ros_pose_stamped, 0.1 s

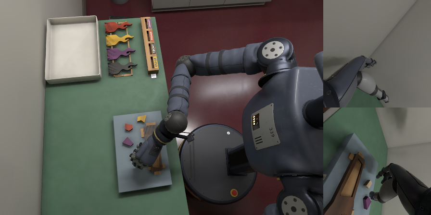R 514 65 77, 59 -12 -80, 21 98 0, 29, tips 15 16 125, 15 77 125, 6 43 74, -10 41 66, -22 39 59. L 509 341 348, 93 -30 -19, -32 -94 -8, 96, tips 15 12 123, 21 -106 124, 4 -106 125, -13 -107 122, -28 -104 102. Base. Camera 477 187 906, -6 -35 -93, -100 -1 7
right_pose: {position: {x: 0.5140, y: 0.0651, z: 0.0774}, orientation: {x: 0.098, y: 0.944, z: -0.032, w: 0.314}}
right_gripper: {position: 0.0289}
right_thumb: {thumb_x: 0.0152, thumb_y: 0.0163, thumb_z: 0.1247}
right_index: {index_x: 0.0151, index_y: 0.0769, index_z: 0.1255}
right_middle: {middle_x: 0.0063, middle_y: 0.0434, middle_z: 0.0743}
right_ring: {ring_x: -0.0098, ring_y: 0.0406, ring_z: 0.0659}
right_little: {little_x: -0.0216, little_y: 0.0395, little_z: 0.0595}
left_pose: {position: {x: 0.5094, y: 0.3407, z: 0.3480}, orientation: {x: 0.757, y: -0.151, z: 0.632, w: 0.075}}
left_gripper: {position: 0.0960}
left_thumb: {thumb_x: 0.0150, thumb_y: 0.0120, thumb_z: 0.1231}
left_index: {index_x: 0.0211, index_y: -0.1057, index_z: 0.1242}
left_middle: {middle_x: 0.0040, middle_y: -0.1062, middle_z: 0.1253}
left_ring: {ring_x: -0.0126, ring_y: -0.1069, ring_z: 0.1215}
left_little: {little_x: -0.0282, little_y: -0.1044, little_z: 0.1022}
base: {forward: 0.0000, left: 0.0000, turn_left: 0.000}

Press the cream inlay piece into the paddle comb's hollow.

right_pose: {position: {x: 0.5140, y: 0.0650, z: 0.0777}, orientation: {x: 0.099, y: 0.944, z: -0.032, w: 0.314}}
right_thumb: {thumb_x: 0.0154, thumb_y: 0.0158, thumb_z: 0.1248}
right_index: {index_x: 0.0156, index_y: 0.0774, index_z: 0.1252}
right_middle: {middle_x: 0.0065, middle_y: 0.0435, middle_z: 0.0745}
right_ring: {ring_x: -0.0099, ring_y: 0.0406, ring_z: 0.0660}
right_little: {little_x: -0.0214, little_y: 0.0395, little_z: 0.0595}
left_pose: {position: {x: 0.5094, y: 0.3408, z: 0.3479}, orientation: {x: 0.757, y: -0.151, z: 0.632, w: 0.074}}
base: {forward: 0.0001, left: 0.0000, turn_left: 0.000}
